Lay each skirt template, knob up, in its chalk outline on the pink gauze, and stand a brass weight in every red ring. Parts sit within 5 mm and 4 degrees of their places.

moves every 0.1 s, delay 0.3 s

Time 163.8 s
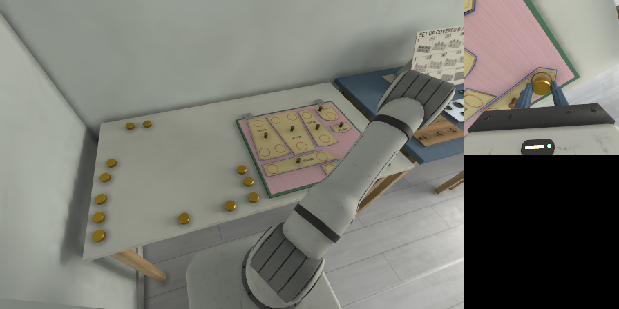C552 R642668382496599486596500470037e588563335

hold
R500500500500500500500
hold
hold
hold
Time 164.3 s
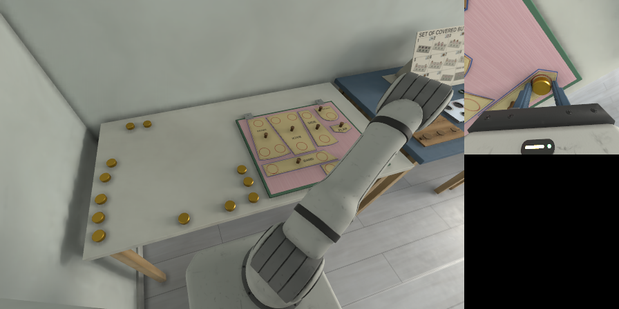C552 R642670382496599487595500470050e588564335

R500494500
R499487499
R497481499
R493480497500500500504
R484482494
R473487490499500500500
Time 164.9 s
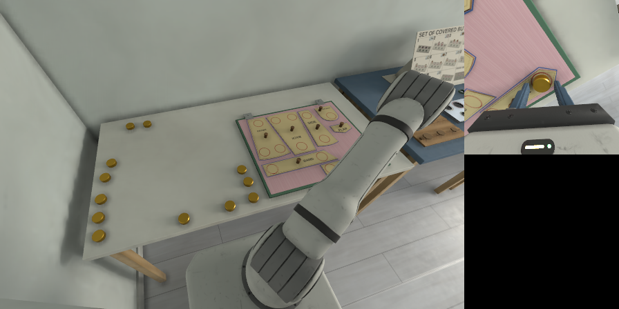C552 R641666382496599487595500470050e587561334

R461493486
R453497483498500501500
R446499481
R444499480
R442499479499500500500
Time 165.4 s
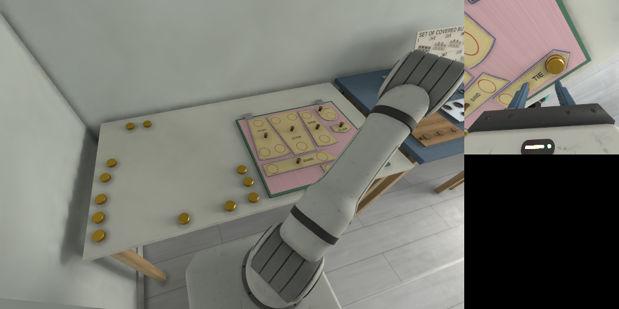C552 R626660376496599485595500470054e578548331

R443499478498500501500
R442499479498500501500
R443499480498500501500
R442499479
R442499479498500501500
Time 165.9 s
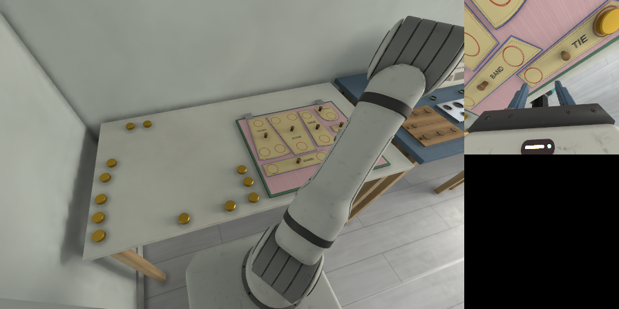C552 R598661366495598483595500470054e564535326

R442499479
R443499480498500501500
R443499479
R443499479
R442499479499500501500
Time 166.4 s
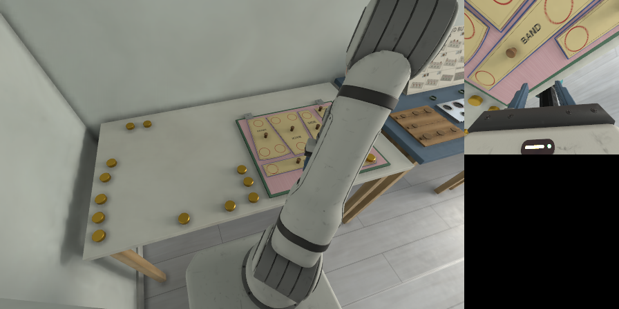C552 R568660356495598481596499471054e549526322

R442500480498500501500
R442500480
R443500480498500501500
R449501482
R457504485
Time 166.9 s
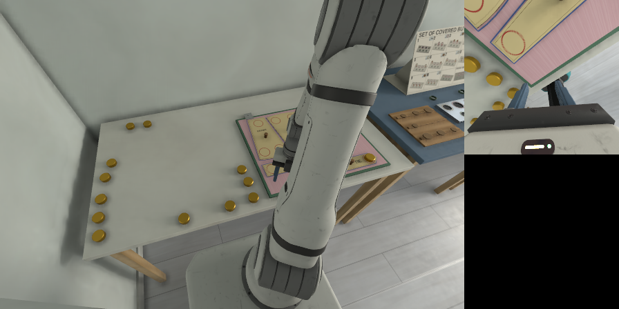C552 R539661345495598479596499471054e534521317

R468507489499500502500
R478507493
R487505497
R494503499
R497501500
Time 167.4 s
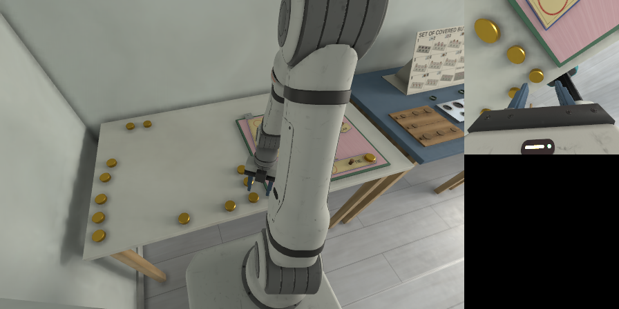C552 R520663338494597477596500471054e524520317

hold
hold
hold
R500509500
R500518500
R500523500
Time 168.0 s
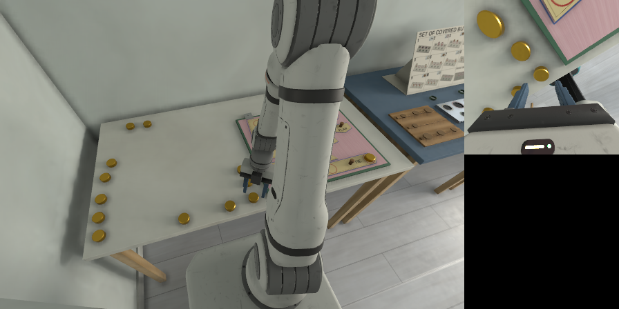C552 R518664338493597477596500471054e523521318

R500521501500501500494
R500516500
R500510500
hold
hold
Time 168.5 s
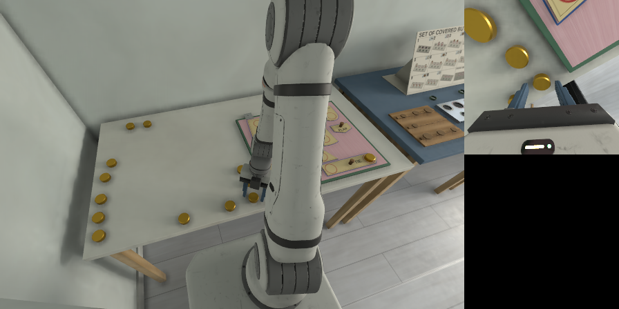C552 R518673338493597477595500470048e523527329

hold
R500500500500499500485
hold
R500501500500500500500
hold
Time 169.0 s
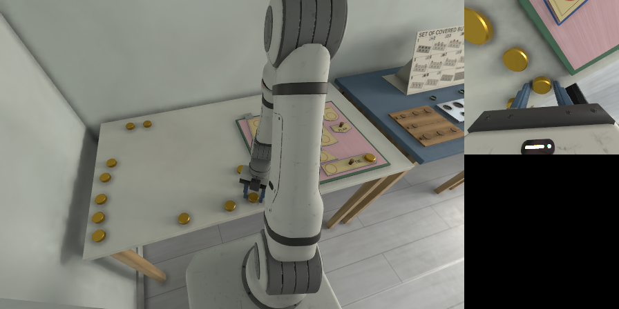C552 R518674338493597477596500471040e523527330

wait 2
R500495500
R500488500
R502478501
R506473502
R515474506
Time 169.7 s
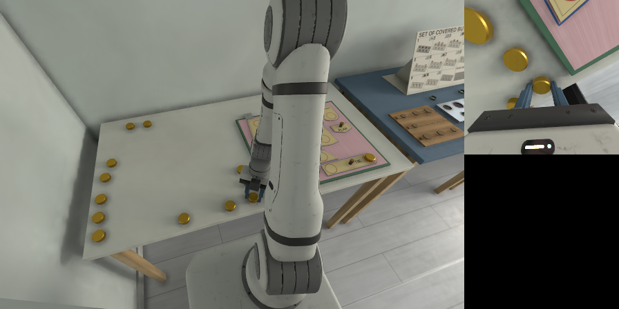C552 R518673338493597477596500471037e523526327

R524479510
R535486514
R543492517
R548497518
R551499520
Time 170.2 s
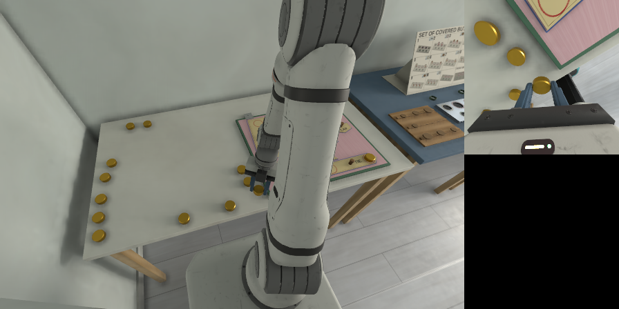C552 R525662341492597477596500471037e528520317

R552500520
R552501520
R551501520
R551501521
R552500521
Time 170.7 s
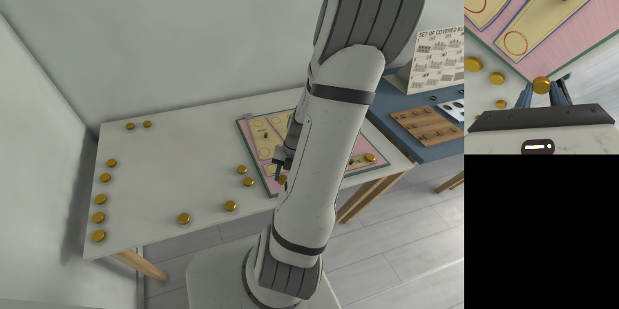C552 R549660350492597477595500470037e541524321

R552500521
R552501521
R551502520
R547503518
R540504516
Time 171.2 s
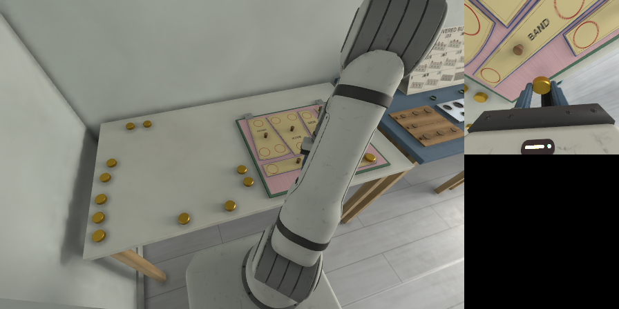C552 R575660360493597477596500470037e555531326

R530506512
R522509509
R513511505
R507511503
R502507501501500500500
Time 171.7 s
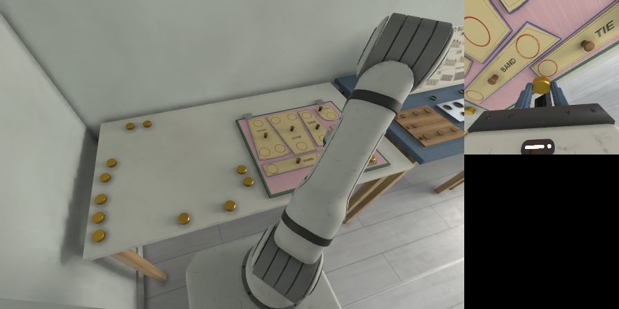C552 R596662368493597476596500470037e565539331

R500504500
hold
R500500500
hold
hold
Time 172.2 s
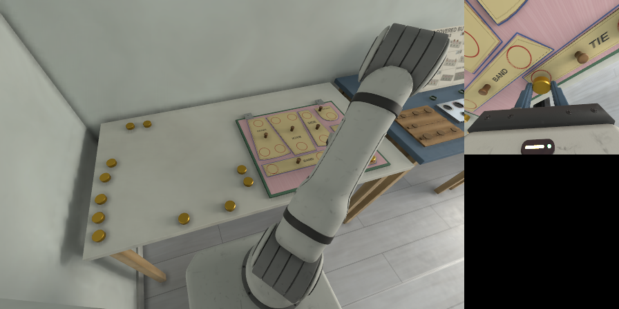C552 R598666369493597477596500470037e567541332

R500503500
R499506500
R499508499
R500507499
R500506499
R500505500500500500513
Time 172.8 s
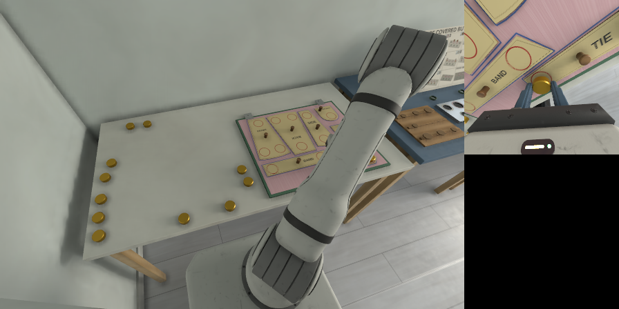C552 R598668369493597477596500470037e567542333

hold
hold
hold
hold
hold
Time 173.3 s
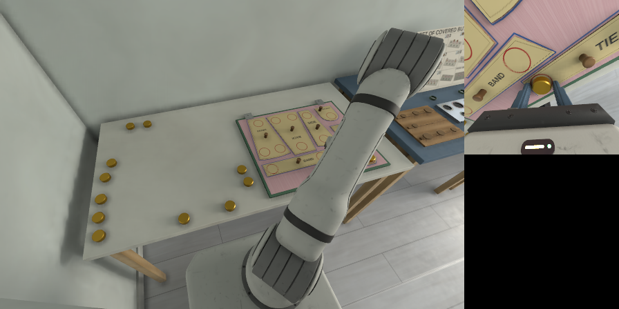C552 R598670369493597477596500470050e568543334

R500494500
R500487500
R498481499
R494480497500500500504
R485483495
R475488491499499500500
R464493486498498501500
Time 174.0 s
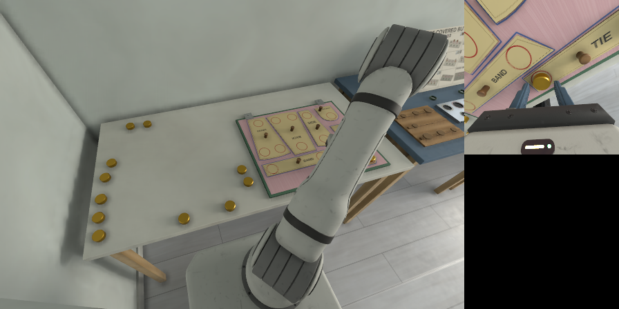C552 R598665369493597477596500470050e566539331

R457497483498498501500
R451499481499498501500
R449499480498497500500
R448499479498497500500
R448499479498497501500
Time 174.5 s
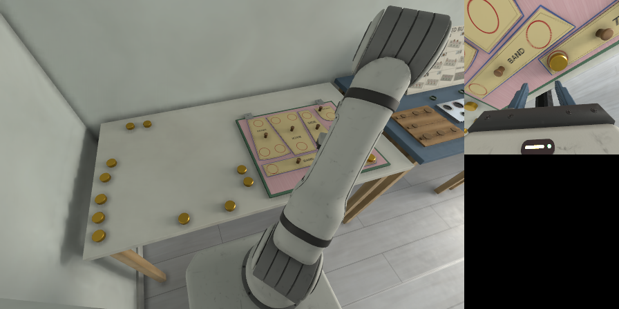C552 R582661363493597475596500472054e555532327

R448499479
R448499480498498501500
R447500480498497501500
R447500480498497501500
R448500479499497501500
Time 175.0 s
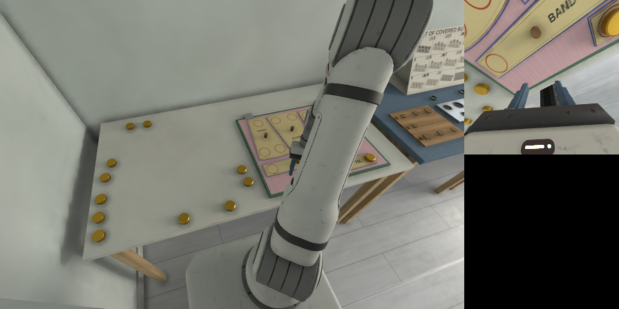C552 R555661352494596473597500477054e542525324

R448499480499497501500
R447499480498498501500
R447499480498498501500
R448500480498498501500
R449500480498498501500
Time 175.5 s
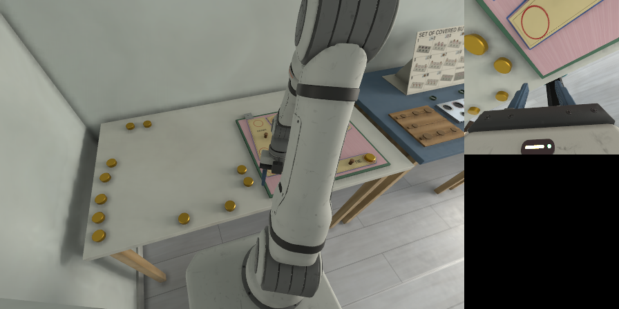C552 R529661342495595470598500483054e527522320

R453501483498498501500
R460503485499498501500
R471505489
R480505493499499501500
R488504497
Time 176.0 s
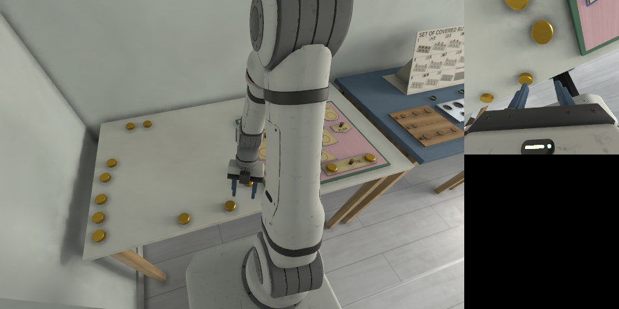C552 R504661332496594467599499486054e513521317

R493502499
hold
hold
hold
R499510500
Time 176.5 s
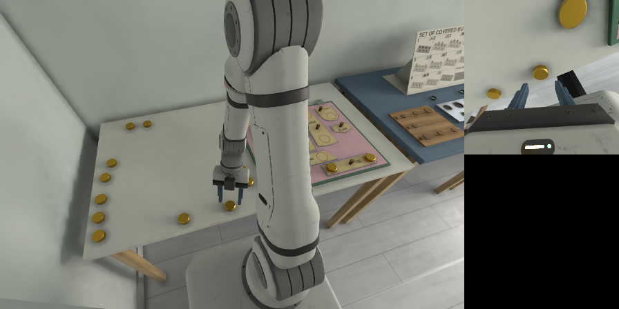C552 R497663329496594466599500488054e509522318

R499519499
R498524499
R499521500500500500494
R499516500
R500510500
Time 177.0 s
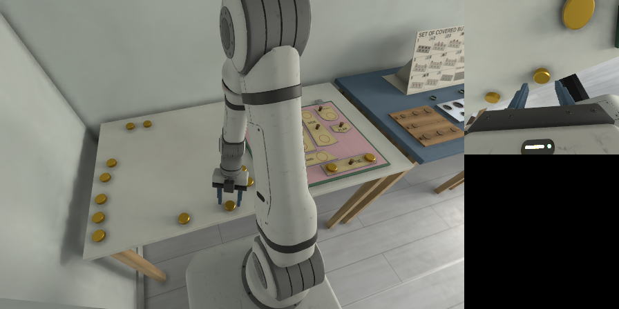C552 R496669329496594466599500488054e507526324

hold
hold
hold
R500500500500500500485
hold
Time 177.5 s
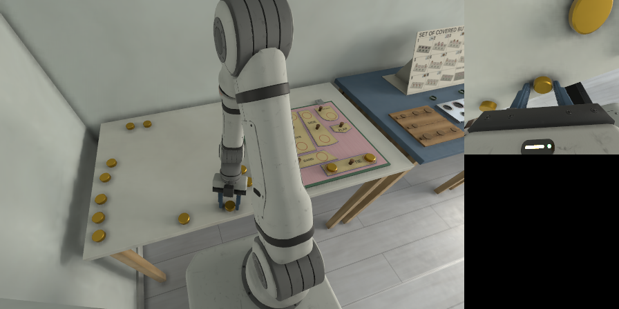C552 R496674329496594466599500488048e505529329

hold
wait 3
R500494500
R500487500
R502478501
R506473503
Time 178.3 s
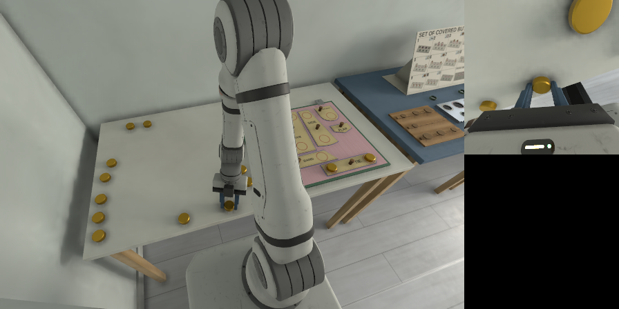C552 R496674329496594466599500488037e505529328

R514474509
R523479514
R534487519
R541492523
R546496526500500500500
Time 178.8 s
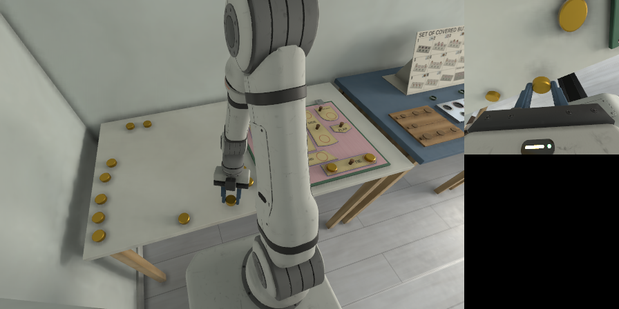C551 R500663332496594466599500488037e513522319

R549499528
R550501528
R550501529
R550500529
R550500528
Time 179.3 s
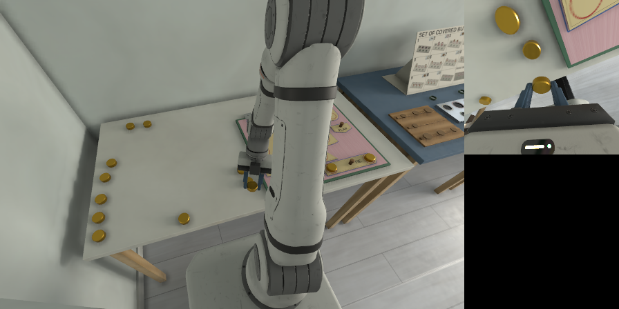C552 R521660344495594466599501487037e526523323

R550501528
R550501529
R550501529
R550501528
R550501528
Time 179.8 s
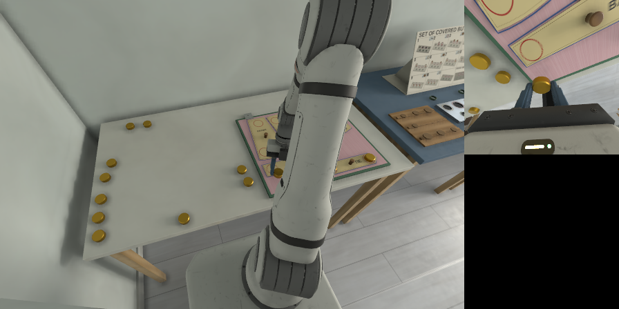C552 R546660358495594466599500487037e539529330

R550501529
R550501529
R549501528
R545502526
R539504522501499500500
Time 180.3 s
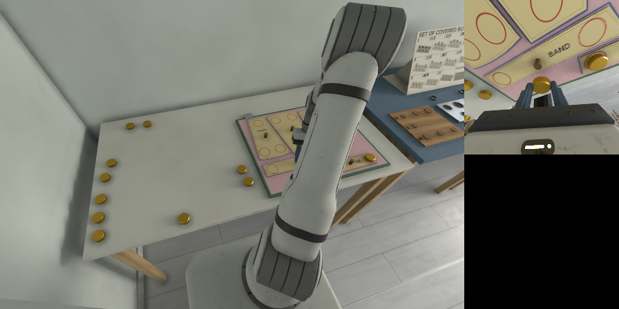C552 R571660372496594466599500487037e552537336

R529507517
R521509512
R512511508
R506511504
R502508501
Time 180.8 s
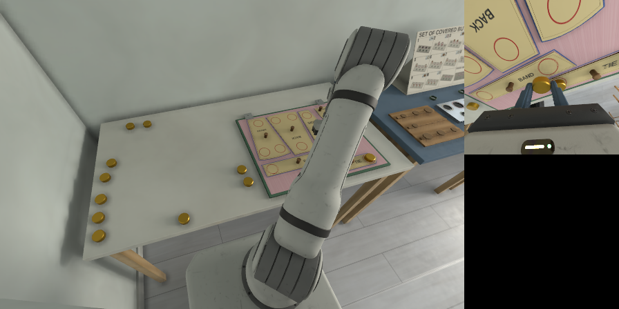C552 R591662383496594466599500488037e561547342

R501504500
hold
hold
hold
R500503499
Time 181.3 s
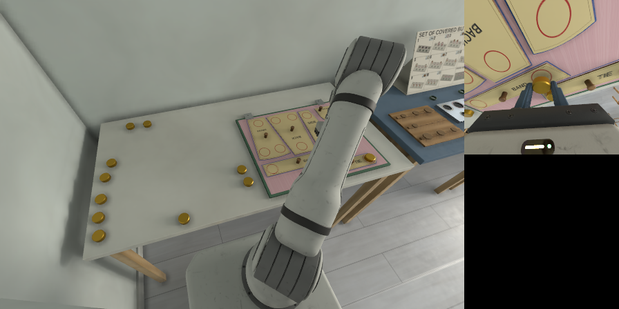C552 R594666385496594466599500488037e563550344

R500507499
R501509499
R501508499
R500506499
R500505499500500500513
R500502500
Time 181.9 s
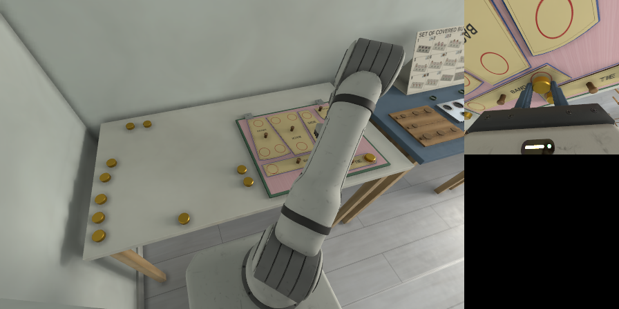C552 R594669384496594466599500488037e564552345

hold
hold
hold
hold
hold
